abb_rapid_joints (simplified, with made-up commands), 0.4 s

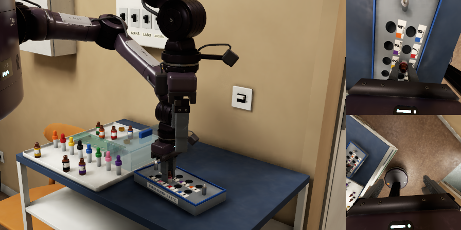R joints 134 33 -129 98 -73 34 148, 505 -200 355, 0 0 -100, 0 -100 0, 110. L joints 83 37 -114 82 -61 -2 92, 507 222 51, 0 0 -100, -68 -73 0, 21. Torso joints 893. Base. Camera 452 -897 620, 6 95 -31, 100 -5 2
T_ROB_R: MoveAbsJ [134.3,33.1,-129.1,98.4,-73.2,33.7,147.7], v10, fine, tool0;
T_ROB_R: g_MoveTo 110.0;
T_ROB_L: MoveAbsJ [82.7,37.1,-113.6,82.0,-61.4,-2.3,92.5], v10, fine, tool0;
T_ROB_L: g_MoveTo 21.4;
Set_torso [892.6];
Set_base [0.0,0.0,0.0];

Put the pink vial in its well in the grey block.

T_ROB_R: MoveAbsJ [134.2,33.0,-129.1,98.3,-73.2,33.7,147.7], v10, fine, tool0;
T_ROB_L: MoveAbsJ [82.6,37.1,-113.6,81.8,-61.3,-2.3,92.4], v10, fine, tool0;
T_ROB_L: g_MoveTo 33.4;
Set_base [-0.1,0.0,0.0];
